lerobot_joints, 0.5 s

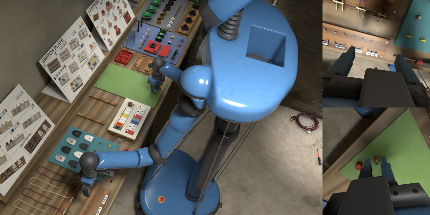R joints 12 -18 117 0 -99 -157, 318 -267 41, 0 0 -100, 57 82 -1, 25. L joints 37 10 104 0 -114 -36, 405 456 127, 0 0 -100, 0 -100 0, 94. Torso joints 762. Base. Camera 84 985 1508, 9 -61 -79, -95 -28 11
{"right_j1.pos": 11.9, "right_j2.pos": -17.8, "right_j3.pos": 117.2, "right_j4.pos": -0.3, "right_j5.pos": -99.4, "right_j6.pos": -157.5, "right_grip.pos": 26, "left_j1.pos": 36.6, "left_j2.pos": 9.9, "left_j3.pos": 104.1, "left_j4.pos": 0.1, "left_j5.pos": -113.9, "left_j6.pos": -36.4, "left_grip.pos": 100, "t1.pos": 761.7, "forward.pos": 0.0, "left.pos": 0.0, "turn_left.pos": 0.0}

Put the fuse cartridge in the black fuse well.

{"right_j1.pos": 12.2, "right_j2.pos": -17.9, "right_j3.pos": 117.2, "right_j4.pos": 0.1, "right_j5.pos": -99.3, "right_j6.pos": -157.6, "right_grip.pos": 18, "left_j1.pos": 36.6, "left_j2.pos": 9.9, "left_j3.pos": 104.1, "left_j4.pos": 0.1, "left_j5.pos": -113.9, "left_j6.pos": -36.4, "left_grip.pos": 100, "t1.pos": 761.7, "forward.pos": 0.0, "left.pos": -0.1, "turn_left.pos": 0.0}
